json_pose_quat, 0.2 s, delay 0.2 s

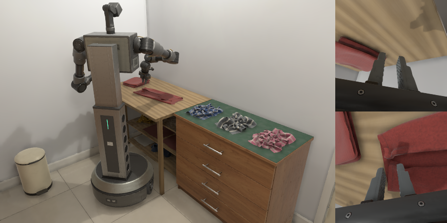R 507 -90 887, 41 22 -88, -38 -84 -39, 22. L 479 204 896, 59 1 -81, -1 100 0, 22. Base. Camera -1811 -829 1670, 89 20 -41, 21 -98 -2
{"right": {"position": [0.507, -0.090, 0.887], "rotation": [0.161, -0.942, 0.232, -0.180], "gripper": 0.022}, "left": {"position": [0.479, 0.204, 0.896], "rotation": [0.310, -0.003, 0.951, 0.002], "gripper": 0.022}, "base": [0.000, 0.000, 0.000]}

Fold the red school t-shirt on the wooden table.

{"right": {"position": [0.520, -0.068, 0.872], "rotation": [0.097, -0.960, 0.235, -0.114], "gripper": 0.030}}
